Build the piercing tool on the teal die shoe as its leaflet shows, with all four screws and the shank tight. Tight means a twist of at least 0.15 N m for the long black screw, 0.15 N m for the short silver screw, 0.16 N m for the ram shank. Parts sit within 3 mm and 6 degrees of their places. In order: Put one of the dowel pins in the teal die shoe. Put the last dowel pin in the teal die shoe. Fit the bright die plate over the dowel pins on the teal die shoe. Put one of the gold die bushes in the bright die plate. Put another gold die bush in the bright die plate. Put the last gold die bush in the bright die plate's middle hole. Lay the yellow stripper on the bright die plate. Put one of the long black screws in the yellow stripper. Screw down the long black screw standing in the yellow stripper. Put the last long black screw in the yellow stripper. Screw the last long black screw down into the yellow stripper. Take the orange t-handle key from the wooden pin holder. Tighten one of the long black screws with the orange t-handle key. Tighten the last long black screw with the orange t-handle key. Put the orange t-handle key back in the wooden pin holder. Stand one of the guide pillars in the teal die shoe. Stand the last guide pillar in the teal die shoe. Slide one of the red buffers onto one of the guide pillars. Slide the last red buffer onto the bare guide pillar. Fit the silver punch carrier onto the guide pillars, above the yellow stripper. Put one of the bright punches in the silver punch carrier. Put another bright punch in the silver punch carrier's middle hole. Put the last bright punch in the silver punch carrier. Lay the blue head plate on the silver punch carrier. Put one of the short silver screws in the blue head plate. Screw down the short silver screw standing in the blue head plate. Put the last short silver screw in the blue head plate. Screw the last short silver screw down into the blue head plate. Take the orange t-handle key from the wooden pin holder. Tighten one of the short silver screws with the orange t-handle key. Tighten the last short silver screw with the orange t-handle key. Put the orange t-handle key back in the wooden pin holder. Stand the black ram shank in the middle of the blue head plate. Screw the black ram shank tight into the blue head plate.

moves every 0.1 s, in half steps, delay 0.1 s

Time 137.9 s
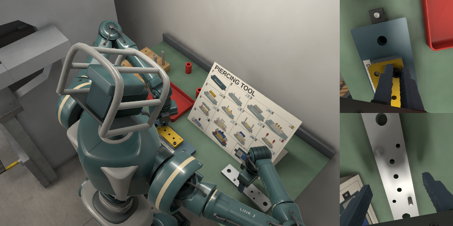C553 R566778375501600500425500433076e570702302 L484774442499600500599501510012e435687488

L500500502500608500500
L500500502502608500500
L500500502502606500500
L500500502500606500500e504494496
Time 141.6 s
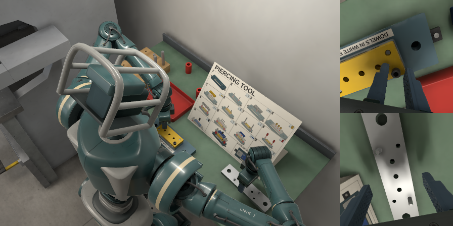C553 R566778375501600500425500433076e570703302 L484774442500600500467500594023e433689488

L500500500502394500500
L500500498500394498500
L500500500500394498500e496504502
L500500500500394500500
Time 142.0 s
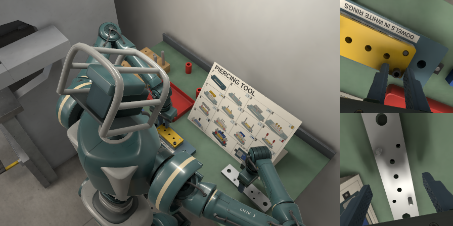C553 R566778375501600499425500433076e570703302 L484774442500600500408500540023e433690488

L500500500500392500500
L500500500500392500500e500502500
L500500500500402500500
L500500500500440500500
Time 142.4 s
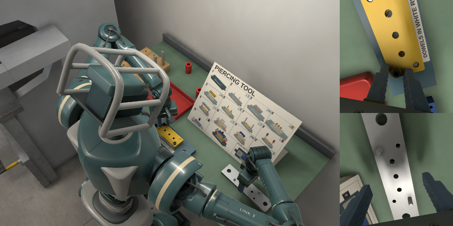C553 R566778375501600499425500433076e570703302 L484774442500600500407500462023e433691489

L500500500500478500500
L500500500
L500500500500502500477
hold
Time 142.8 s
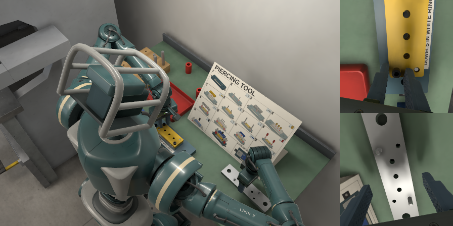C553 R566778375501600500425500433076e570703302 L484774442500600500411500454023e433691489

hold
hold
hold
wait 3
L500500500500544500500
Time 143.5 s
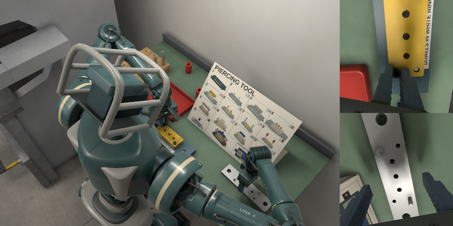C553 R566778375501600500425500433076e570703302 L484774442500600500411500454012e433691489

L500500500500590500500e502492498
L500500500500606500500
L500500500500606500500
L500500500500606500500e502494498
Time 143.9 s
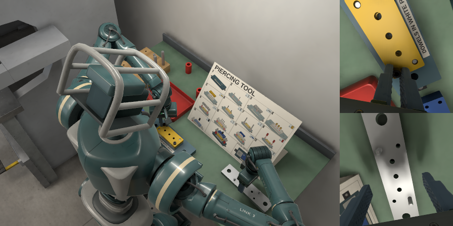C553 R566778375501600500425500433076e570703302 L484774442500600500401500517012e433690489

L500500500500608500500
L500500500500608502500
L500500500500606502500e504492498
L500500500500606500500
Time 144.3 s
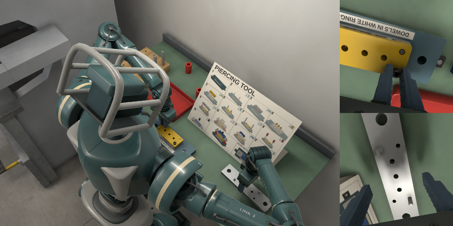C553 R566778375501600499425500433076e570703302 L484774442500600500445500584012e434689488

L500500500500606500500
L500500500500606500500e502494498
L500500500500608500500
L500500500500608500500
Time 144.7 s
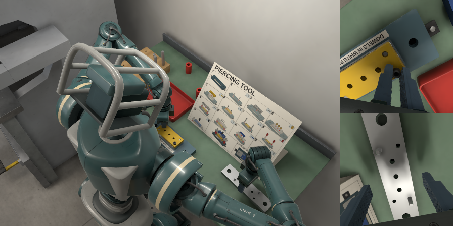C553 R566778375501600499425500433076e570703302 L484774442500600500513500599012e434688488

L500500500500606500500e502494498
L500500500500606500500
L500500502500606502500
L500500502500606502500e502494498
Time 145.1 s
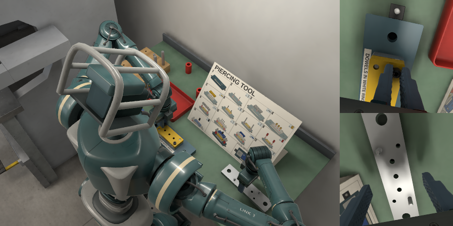C553 R566778375501600500425500433076e570702302 L484775442500600500582500558012e435687488

L500500502500608500500
L500500502500608500500
L500500502500606500500e502494498
L500500502500606500500
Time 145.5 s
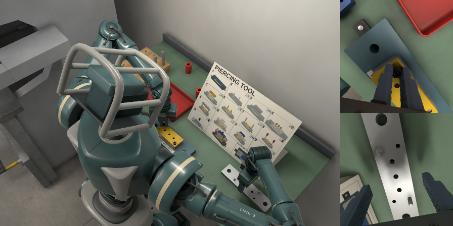C553 R566778375501600500425500433076e570703302 L484775442500600500595500469012e435686487

L500500502502606500500
L500500502502606500500
L500500502500608502500e504492496
L500500502500608502500
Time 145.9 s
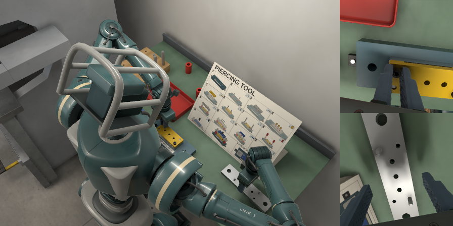C553 R566778375501600500425500433076e570703302 L484775442500600500543500410012e435685487

L500500502500606500500
L500500502500606500500
L500500502502600500511e504492496
L500500502502562500500
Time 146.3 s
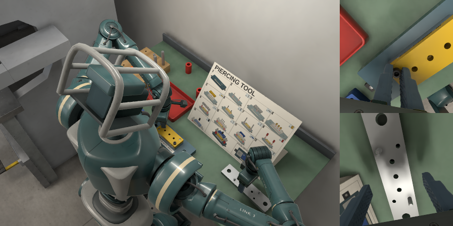C553 R566778375501600500425500433076e570703302 L484775442500600500464500407012e435685487

L500500500
hold
L500500498500500500500
hold
L500500500
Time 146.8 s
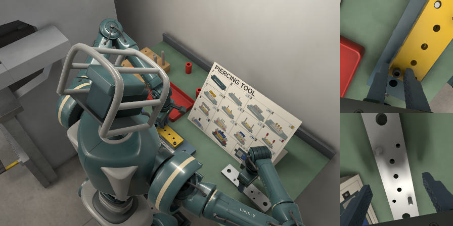C553 R566778375501600500425500433076e570703302 L484775442500600501447501415023e436684487

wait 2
L500500500500454500500
L500500500500408500500
L500500500500394498500e500502500
L500500500500394498500
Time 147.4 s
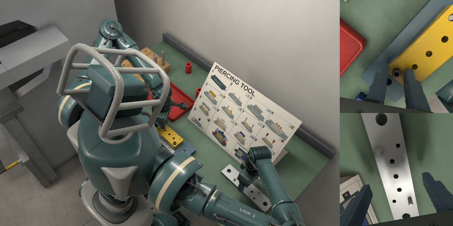C553 R566778375501600500425500433076e570703302 L484775442500600501479501402023e435685487

L500500500500394500500
L500500500500394500500e500502500
L500500500500394498500
L500500500500394498500
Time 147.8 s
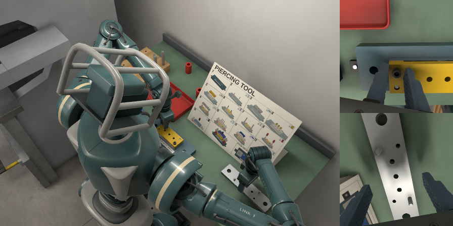C553 R566778375501600499425500433076e570703302 L484775442500600501565501424023e435686487

L500500500500392500500e500502502
L500500500500392500500
L500500500500394498500
L500500500500394498500e496502502
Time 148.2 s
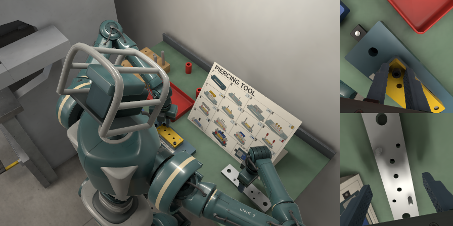C553 R566778375501600500425500433076e570703302 L484775442500600501600500496023e435687488

L500500500500394500500
L500500500500394500500
L500500500500392498500e498502502
L500500500500392498500
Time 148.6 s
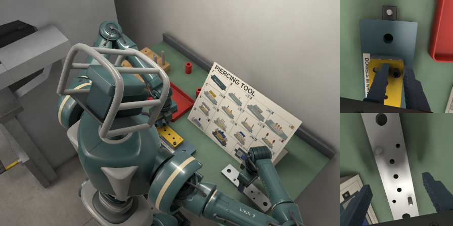C553 R566778375501600500425500433076e570703302 L484775442500600501571500570023e434688488

L500500498500394500500
L500502500500394500500e500504500
L500500500500394498500
L500498500500394498500
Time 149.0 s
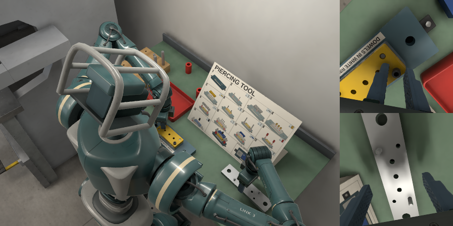C553 R566778375501600499425500433076e570703302 L484775442500600500497500600023e434689488

L500500500500392500500e498504502
L500502500500392500500
L500500500500394500500
L500500500500394500500e498504502
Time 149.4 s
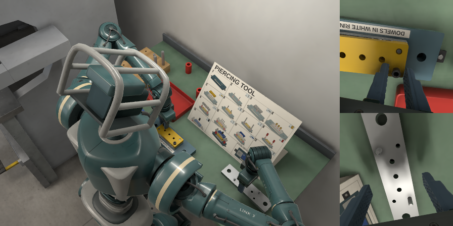C553 R566778375501600499425500433076e570703302 L484775442500600500425500566023e433690488

L500500500500394500500
L500500500500394500500
L500500500500392500500e498502502
L500500500500400500500
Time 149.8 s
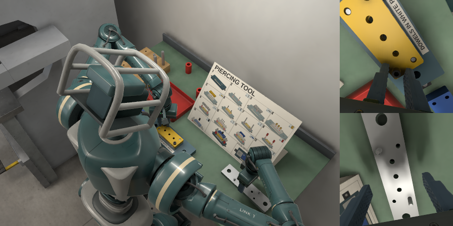C553 R566778375501600500425500433076e570703302 L484775442500600500401500490023e433691489

L500500500502440500500
L500500500500480500500
hold
L500500500500500500477
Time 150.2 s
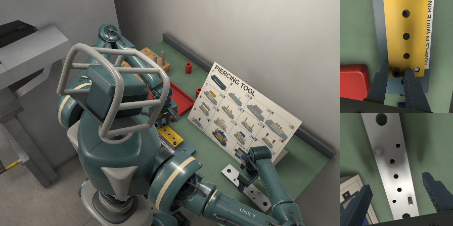C553 R566778375501600500425500433076e570703302 L484775442500600500411500454023e433692489

hold
hold
hold
hold
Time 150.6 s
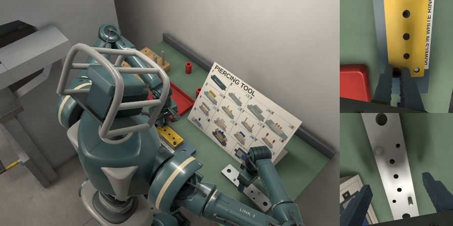C553 R566778375501600499425500433076e570703302 L484775442500600500411500454012e433692489

hold
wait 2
L500500500500546500500
L500500500500592500500e502494498
L500500500500604500500
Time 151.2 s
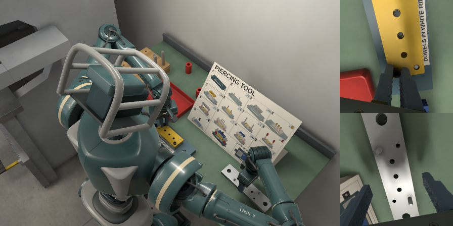C553 R566778375501600499425500433076e570703302 L484775442500600500401500487012e433691489

L500500500500606500500
L500500500500606500500e502492498
L500500500500606500500
L500500500500608502500
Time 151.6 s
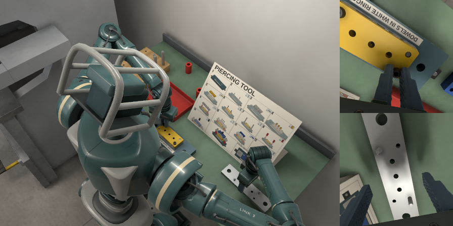C553 R566777375501600500425500433076e570703302 L484775442500600500422500563012e433690488

L500500500500608502500e504492498
L500500500500606500500
L500500500500606500500
L500500500500606500500e502492498
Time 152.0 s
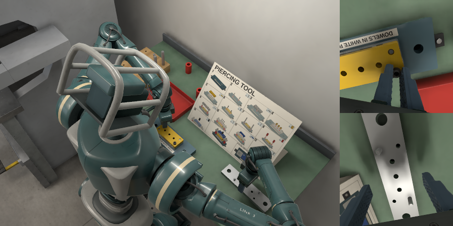C553 R566778375501600500425500433076e570703302 L484775442500600500493500600012e434689488

L500500500500606500500
L500500500500608500500
L500500502500608502500e502494498
L500500502500606502500
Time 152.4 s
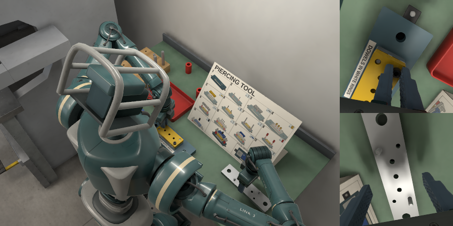C553 R566778375501600499425500433076e570703302 L484775442500600500569500573012e434688488

L500500502500606500500
L500500502500606500500e502492498
L500500502500606500500
L500500502502608500500
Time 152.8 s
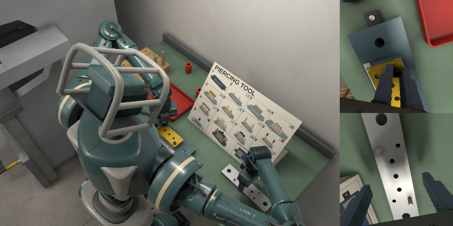C553 R566777375501600500425500433076e570702302 L484775442500600500600500500012e435687488

L500500502502608500500
L500500502500606502500e504492496
L500500502500606502500
L500500502500606500500
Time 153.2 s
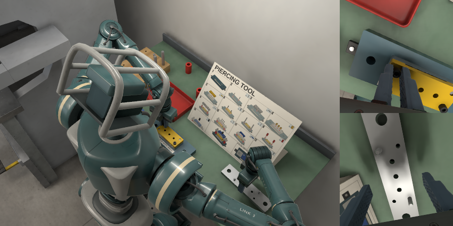C553 R566778375501600499425500433076e570703302 L484775442500600500568500427012e435686487

L500500502500606500500e502494498
L500500502502608500500
L500500502502608500500
L500500502500606500500
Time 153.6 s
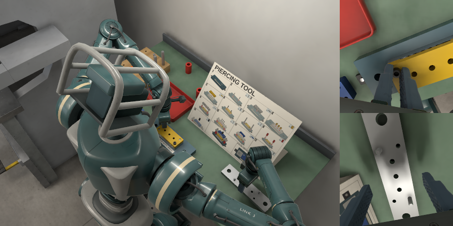C553 R566778375501600500425500433076e570702302 L484775442500600500492500400012e435685487

L500500502500598500511e505492494
L500500500502562500500
hold
hold
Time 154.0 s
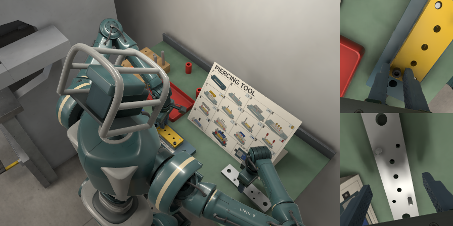C553 R566778375501600499425500433076e570703302 L484775442500600501447501415023e436684487

hold
hold
L500500500500454500500
L500500500498410500500
L500500500498394500500
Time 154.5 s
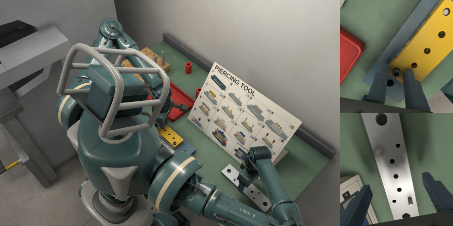C553 R566778375501600500425500433076e570703302 L484775442500600500479500402023e435685487

L500500500500392500500e498502502
L500500500500394500500
L500500500500394498500
L500500500500394498500e498502502
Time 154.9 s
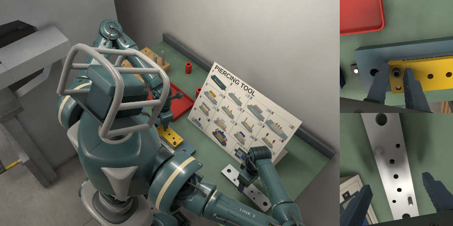C553 R566778375501600499425500433076e570703302 L484775442500600500548500412023e435686487

L500500500500394500500
L500500500500392500500
L500500500500392498500e498502502
L500500500500394498500
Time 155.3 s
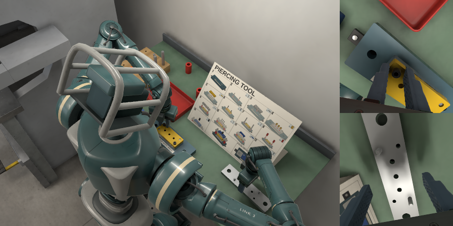C553 R566778375501600500425500433076e570703302 L484775442500600501599500486023e435687487

L500500500498394498500
L500500500498394498500e498504500
L500500500500394500500
L500500500500392500500
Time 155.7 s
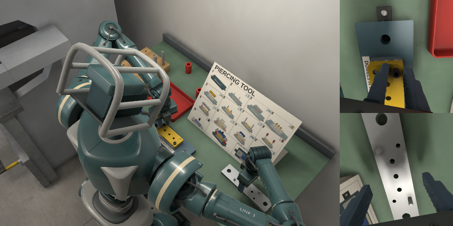C553 R566778375501600500425500433076e570703302 L484775442501600501578499563023e434688488

L500500500500392500500e500504500
L500500500500394498500
L500500500500394498500
L500500500500394500500e500504502
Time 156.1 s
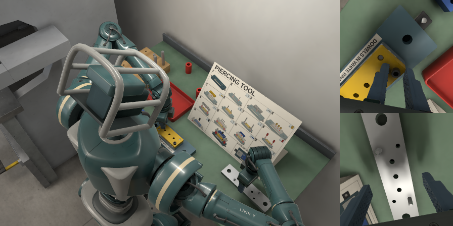C553 R566778375501600499425500433076e570703302 L484775442501600501517499599023e434689488

L500500500500394500500
L500500500500394500500
L500500500500392498500e498506502
L500500500500392498500
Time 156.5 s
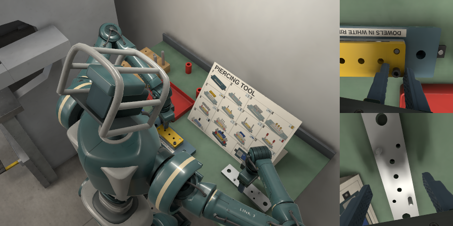C553 R566778375501600500425500433076e570703302 L484775442500600501432499573023e434690488

L500500500500394500500
L500500500500394500500e500504500
L500500500500394498500
L500500500500394498500
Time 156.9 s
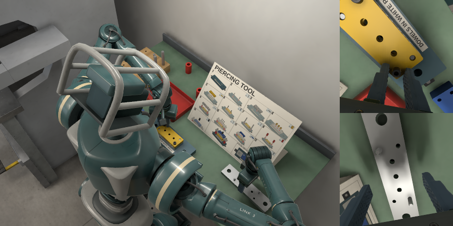C553 R566778375501600499425500433076e570703302 L484775442500600501400500500023e433692489

L500500500498400500500e500504500
L500500500500438500500
L500500500500480500500
hold
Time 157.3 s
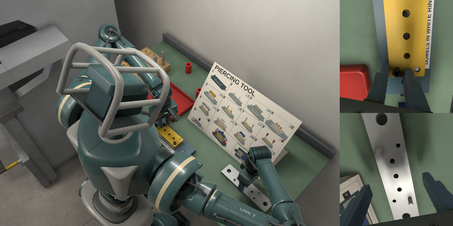C553 R566778375501600500425500433076e570702302 L484775442500600501411500454023e433692489

L500500500500500500477
hold
hold
hold
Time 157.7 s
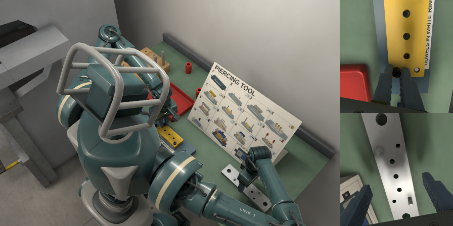C553 R566778375501600499425500433076e570702302 L484775442500600501411500454012e433692489

hold
hold
L500500500500546500500
L500500500500592500500
L500500500500606500500
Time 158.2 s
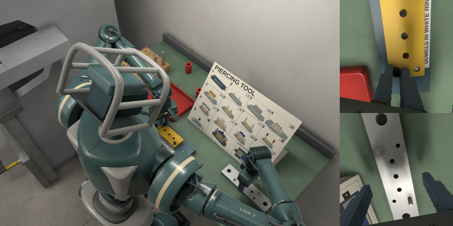C553 R566778375501600500425500433076e570702302 L484775442500600501403500477012e433692489

L500500500500606502500e506490497
L500500500500606502500
L500500500500606500500
L500500500500606500500e504490496
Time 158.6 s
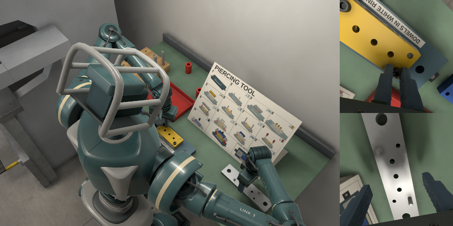C553 R566778375501600500425500433076e570702302 L484775442500600501411499546012e434691489

L500500500502606500500
L500500500502606500500
L500500500500608502500
L500500502500608502500e500492498
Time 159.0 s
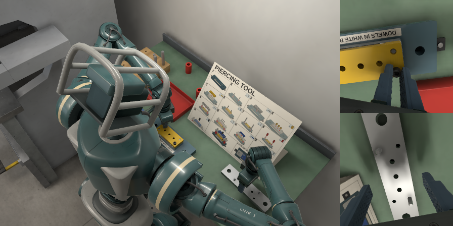C553 R566778375501600499425500433076e570702302 L484775442501600501483499599012e434690488

L500500502500606500500
L500500502502606500500
L500500502502606500500e502490498
L500500502502608502500
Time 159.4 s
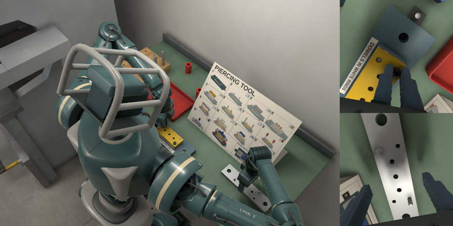C553 R566778375501600499425500433076e570703302 L484775442501600501560499580012e434688488

L500500502502608502500
L500500502500606500500e500492498
L500498502500606500500
L500498502502606502500
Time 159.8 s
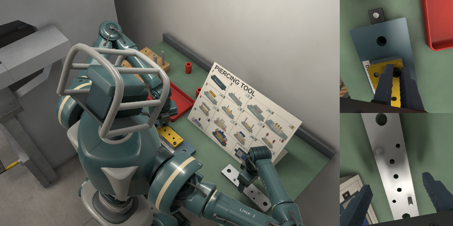C553 R566777375501600500425500433076e570703302 L484775442501600500599499510012e434687487

L500498502502606502500
L500498502500608500500e502492496
L500498502500608500500
L500498502500606500500
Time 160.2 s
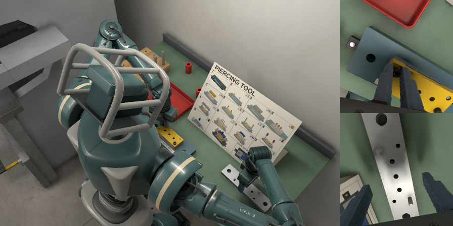C553 R566777375501600500425500433076e570703302 L484775442501600500575500434012e435686487

L500498502502606500500
L500498502502606500500e507492495
L500498502502608502500
L500498502502608502500
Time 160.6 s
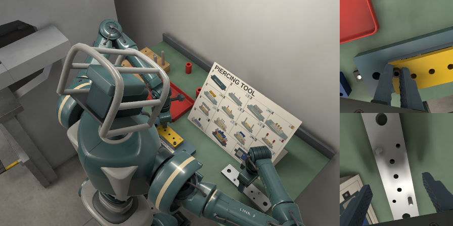C553 R566778375501600500425500433076e570703302 L484775442501600500503500400012e435685487

L500500502500600500500
L500500502500562500500
Le504492496
L500500500502504500500
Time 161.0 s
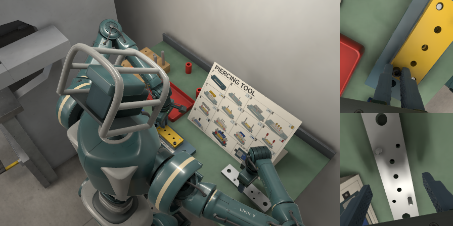C553 R566778375501600500425500433076e570703302 L484775442500600500448500415012e435685487

hold
L500500500500500500511
hold
hold
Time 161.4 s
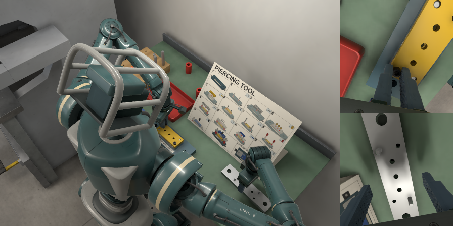C553 R566778375501600499425500433076e570703302 L484775442500600501447500415019e436684487

hold
L500500500500492500500
L500498500500454500500
L502496500500414500500
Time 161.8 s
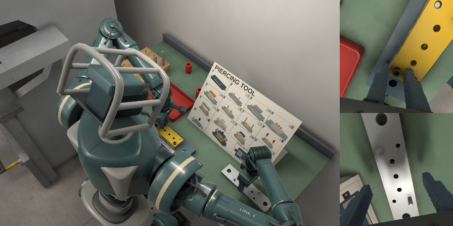C553 R566778375501600499425500433076e570703302 L484775442500600501454500411023e436684487

L500496500500398498500
L500496500500394498500e496498502
L500496500498392500500
L500496500498394500500
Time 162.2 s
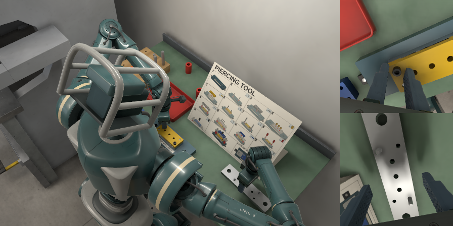C553 R566777375501600500425500433076e570703302 L484774442500600501530500404023e435685487

L500496500500394498500e498500500
L500494500500400498500
L495482506500434500500
L489468515500468500500
